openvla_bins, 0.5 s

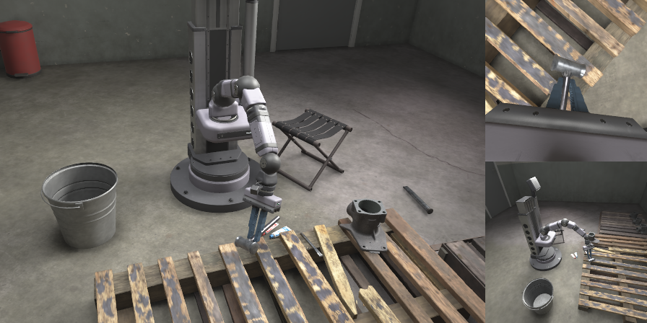R 40 266 1523, -20 95 24, -78 -30 54, 18. Camera 1221, 4 -85 -52

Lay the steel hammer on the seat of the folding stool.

216 94 153 134 66 96 0
